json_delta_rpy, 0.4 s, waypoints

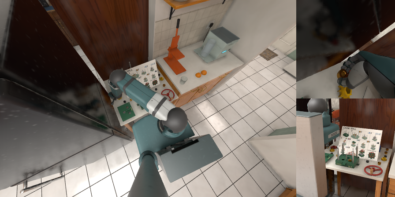R 562 330 55, 3 0 -100, 84 54 3, 24, tips 15 25 124, 25 64 125, 6 65 125. Base. Camera -2 152 1006, 41 -15 -90, -35 -94 0

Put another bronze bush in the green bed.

{"arm": {"position": {"x": -48.2, "y": -74.2, "z": 57.6}, "rotation": {"roll": 1.3, "pitch": -0.5, "yaw": -5.1}, "grip": 0.10, "thumb": {"thumb_x": 2.0, "thumb_y": 14.5, "thumb_z": -4.0}, "index": {"index_x": -2.0, "index_y": -8.4, "index_z": -2.0}, "middle": {"middle_x": 0.0, "middle_y": -6.0, "middle_z": -2.0}}}
